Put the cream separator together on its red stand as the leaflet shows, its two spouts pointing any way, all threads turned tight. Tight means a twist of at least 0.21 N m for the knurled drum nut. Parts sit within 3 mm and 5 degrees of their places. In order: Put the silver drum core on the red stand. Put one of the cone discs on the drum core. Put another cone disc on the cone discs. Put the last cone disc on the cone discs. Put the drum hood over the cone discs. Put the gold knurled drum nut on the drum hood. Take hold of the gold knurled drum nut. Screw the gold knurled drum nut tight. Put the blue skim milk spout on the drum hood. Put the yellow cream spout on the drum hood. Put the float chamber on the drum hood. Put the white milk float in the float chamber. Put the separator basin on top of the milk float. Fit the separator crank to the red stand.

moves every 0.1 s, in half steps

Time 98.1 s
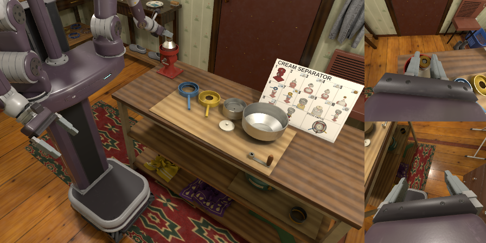C542 R410658391567572484478499402094e372547409 L481668628565556552562502422029e437578564

hold
L500506503
L498506501
L498506501
L498506501
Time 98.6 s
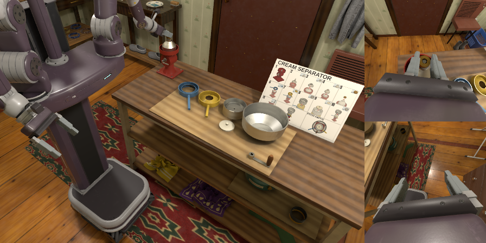C542 R410658391567572484478499402094e372547409 L481668627565556552562502422029e437578564

L498506501
L497506503
L497506503
hold
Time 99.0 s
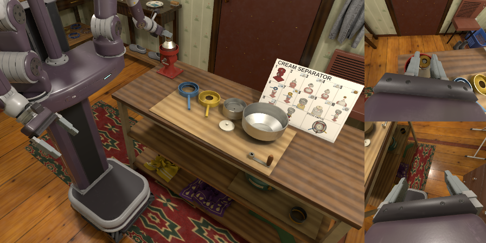C542 R410658391567572484478499402094e372547409 L480668627565555552562501422029e437578564

L497506503
L497506505
hold
L498506507
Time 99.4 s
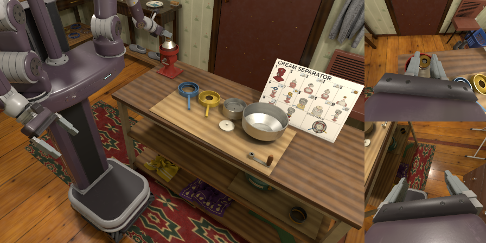C542 R410658391567572484478499402094e372547409 L480668627565556552562501421029e436578564

L497506508
L496506511501500502500
hold
L499506511
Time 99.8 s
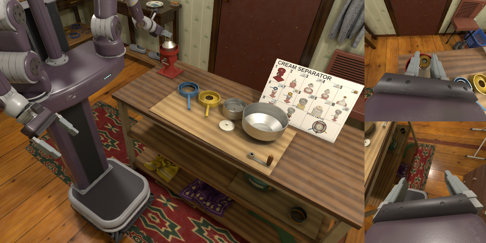C542 R410658391567573484478499402094e372547409 L480668628566555551561501421029e436578565

hold
L501504507500502503500
hold
L503504503501504502500
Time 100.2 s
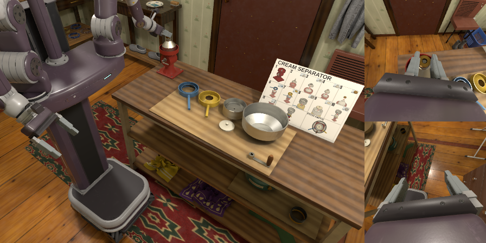C542 R410658391567573484478499402094e372547409 L480668628566556550560500420029e436578566

hold
L503506503
L504504502
hold
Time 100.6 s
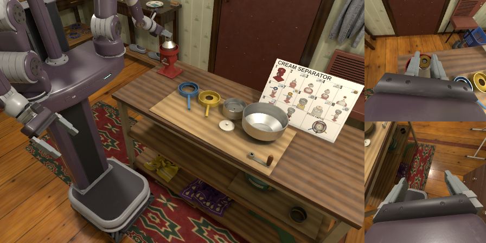C542 R410658391567572484478499402094e372547409 L480668628567556550559501419029e436578565

hold
L503504503
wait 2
L503504503500500500513
hold
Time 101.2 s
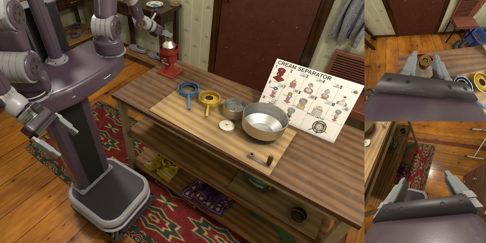C542 R410658391567572484478499402094e372547409 L480668628566556550559502420042e436578565

hold
L503504503
L504504502497500505500
L505506503489502515500
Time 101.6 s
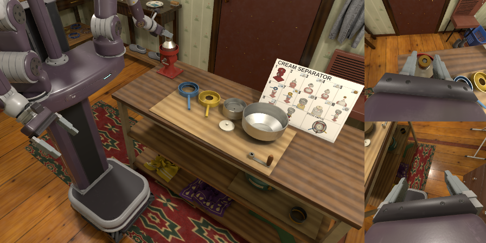C542 R410658391567572484478499402094e372547409 L480668628565558549559502419042e436578565

L505506503483504523500
L505506503481506527500
L503506503479506528500
L503506503478506529500
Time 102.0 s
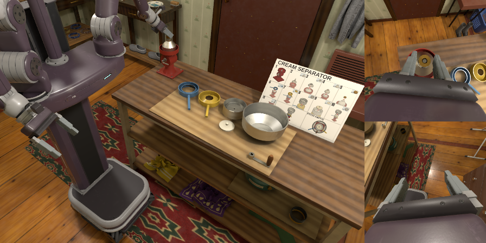C542 R410658391567572484478499402094e372547409 L480669628554576537556500417042e440572568

L501506502478504529500
L500508503479500531500
L500508500481498530500
L500506500481498530500
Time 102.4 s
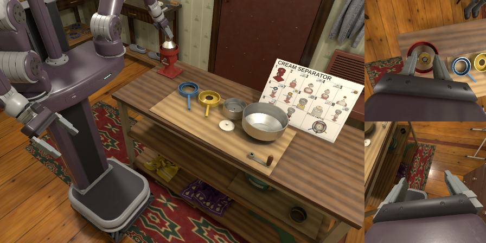C542 R410658391567572484478499402094e372547408 L480670627537590524555500417042e446566574

L500504500481496530500
L500506500481494530500
L498506501482488526500
L498506501481478521500
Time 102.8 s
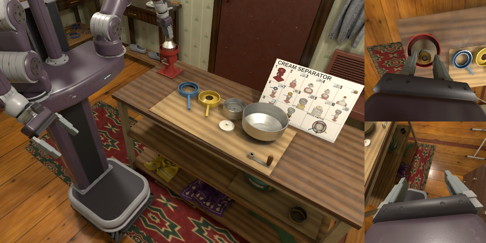C542 R410658391567572484478499402094e372547408 L479670627517598512561499420042e451567575

L498506501483472517500
L501506502486472517500
L501506502486472517500
L501506502486474514500
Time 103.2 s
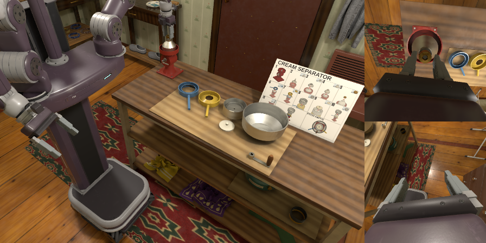C542 R410658391567572484478499402094e372547408 L478670627503600503576500435042e455572577

L501506502489480512500
hold
hold
hold
hold
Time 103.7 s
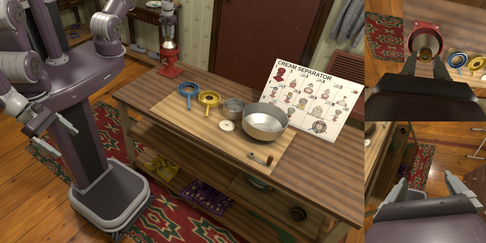C542 R410658391567572484478499402094e372547408 L478671626499600500580501440042e456574578

hold
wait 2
L505506506499500498500
L508508509499500498460
L506508508500500500460
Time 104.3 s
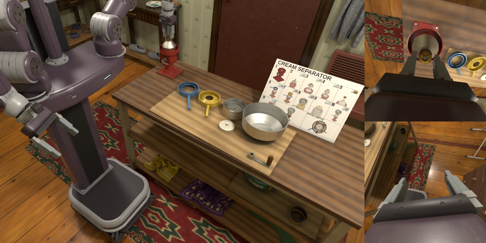C542 R410658391567572484478499402094e372547408 L478671627500600500580500440038e456576578

L504504505500500500462
hold
hold
hold
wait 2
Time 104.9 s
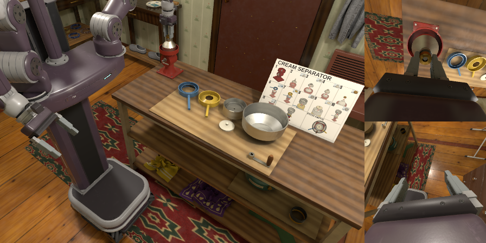C542 R410658391567572484478499402094e372547408 L478671627500600500580499440030e456576578

L503506503500526500500
L503508503501570502500
L504510502501602502500
L504510505501612502500
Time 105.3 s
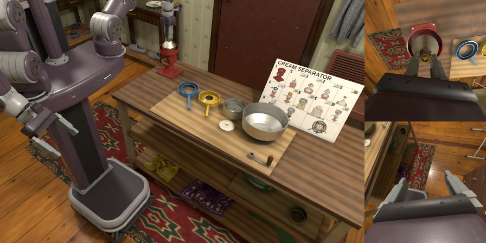C542 R410658391567572484478499402094e372547408 L478671627500600500548500412030e456576578

L504510505501614502500
L504508505503616500500
L504508505503616500500
L504508505501614502500
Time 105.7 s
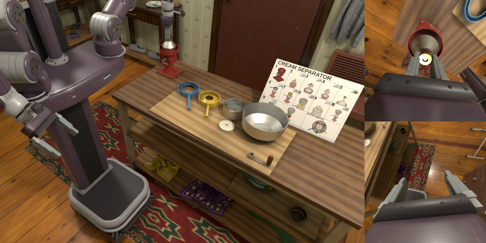C542 R410658391567572484478499402094e372547409 L478671627500600500467500406030e456576578

L504508505501614502500
L504508505503614500500
L504508505503616500500
L504508505503616500500
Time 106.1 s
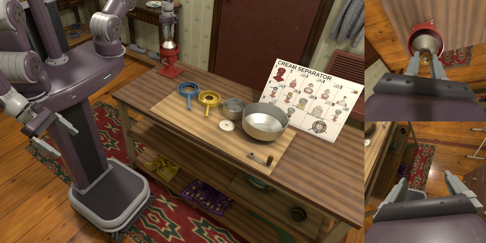C542 R410658391567572484478499402094e372547409 L478671627500600500408500461030e456576578

L505508503502614499500
L505508503500616500500
L505508503501614502500
L505508503503614500500
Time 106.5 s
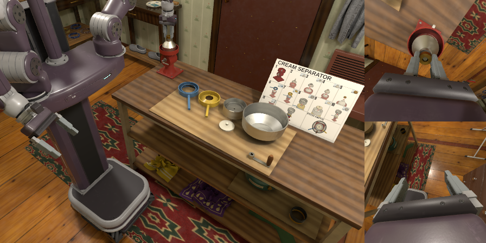C542 R410658391567572484478499402094e372547409 L478672627501600500409501542030e456576578

L504508505503616500500
L504508505501616502500
L504508505501614502500
L503508503503614500500
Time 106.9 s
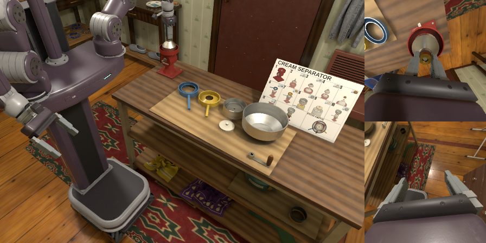C542 R410658391567572484478499402094e372547409 L478672627501600499470501595030e456577578

L503508503503614500500
L504508505503616500500
L504508505503616500500
L504508505503616500500
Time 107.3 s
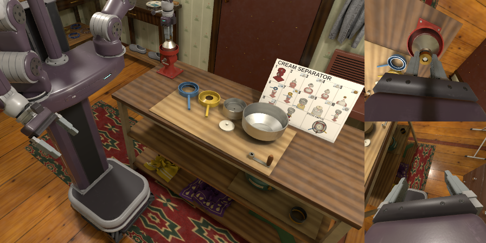C542 R410658391567572484478499402094e372547409 L478672627501600499550501586030e456577578

L504508505503616500500
L504508505503614500500
L504508505503616500500
L504508505503616500500
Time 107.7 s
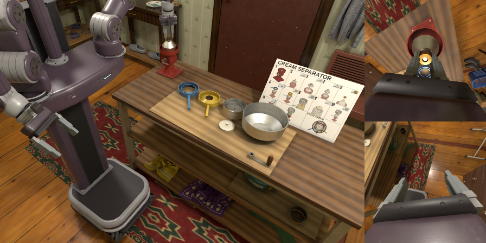C542 R410658391567572484478499402094e372547409 L478672627500600499598500520030e456577578

L505508503503590500500
L505508503502546499500
hold
hold
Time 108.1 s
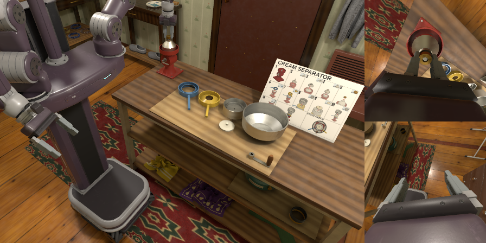C542 R410658391567572484478499402094e372547409 L478672627500600500598500480030e457577578

hold
L505508503500500500510
L505508503500500500508
L503508503
hold
